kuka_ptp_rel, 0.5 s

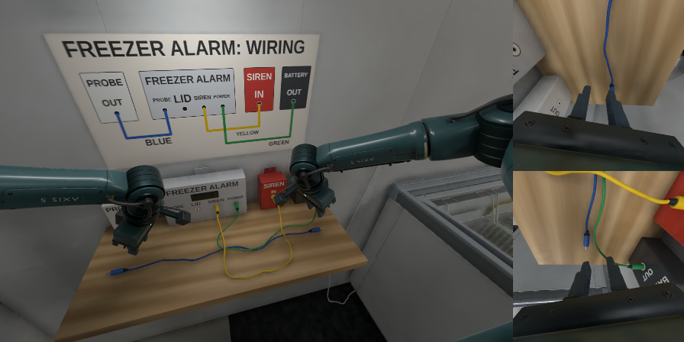R joints 109 41 -125 103 -101 79 -49, 491 -282 80, 17 -37 -91, 93 36 2, 28. L joints 104 29 -119 102 -99 84 -37, 482 192 77, 17 37 -91, -94 34 -4, 28. Torso joints 398. Base. Camera 116 -20 495, 81 -19 -56, -22 -97 0

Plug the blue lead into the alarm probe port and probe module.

R: PTP_REL {A1 -2.83, A2 0.92, A3 -0.02, A4 -4.01, A5 3.75, A6 2.97, A7 11.10}
L: PTP_REL {A1 -2.37, A2 4.96, A3 -1.50, A4 -2.40, A5 3.32, A6 2.19, A7 8.36}
